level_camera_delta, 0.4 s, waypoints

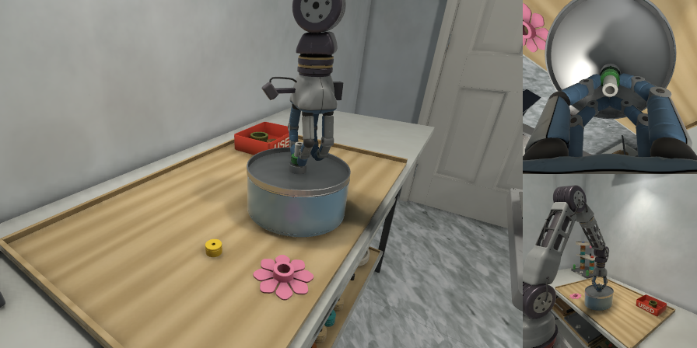R 93 228 557, 1 100 0, -20 0 98, 21, tips 19 -18 147, 18 19 147, -18 5 143, -18 -7 143. Base. Camera 362, 1 44 90, 100 -1 0

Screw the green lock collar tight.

R495501484501611500485t500514495i500479492m500492496r500508496
